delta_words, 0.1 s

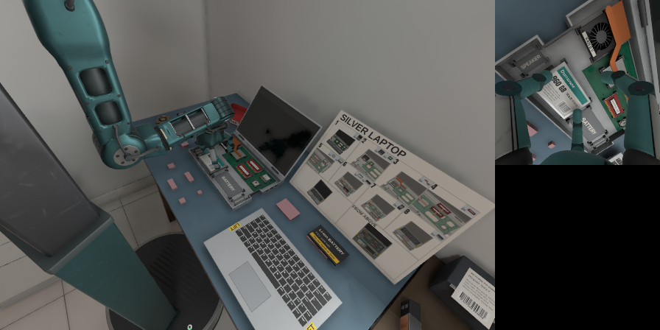R -65 587 604, 20 97 15, 90 -12 -42, 86, tips 0 -53 152, 43 25 153, -45 26 151. Base. Camera 1419, 6 72 69, 100 -8 0

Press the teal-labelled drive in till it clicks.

R left 1 down 7 near 1 tipright 1 close 3t500502501i500500500m502499501 B500500500
